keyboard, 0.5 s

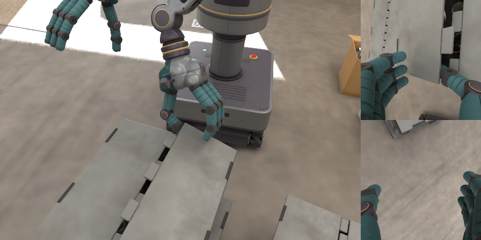R -302 504 960, -23 91 -34, -66 -40 -63, 202, tips 0 -119 232, 37 117 235, 0 117 235, -37 117 234. L 63 666 703, 27 83 -48, -86 44 28, 71, tips 0 51 232, 37 -48 234, 0 -48 235, -37 -47 234. Camera 1213, 1 66 75, 100 -2 0

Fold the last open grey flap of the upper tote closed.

R> w1 L> d14 f15 w16 i7 e16 l7 x1 ring 0 -1 1
